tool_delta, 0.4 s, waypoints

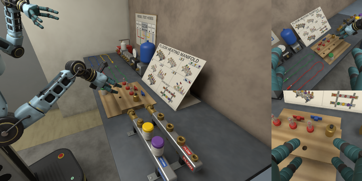R -128 373 632, 59 68 43, 59 0 -81, 54, tips 19 -35 131, 19 35 131, -19 34 131, -19 -35 131. L -502 65 890, 89 44 -15, -28 24 -93, 112, tips 19 66 131, 19 -66 131, -19 -66 131, -19 66 131. Base. Camera 514, -2 54 84, 100 4 0

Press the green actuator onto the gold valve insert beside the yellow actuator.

R490328529523501479501t500500500i500500500m500500500r500500500 L500500500500500500500 B500500500
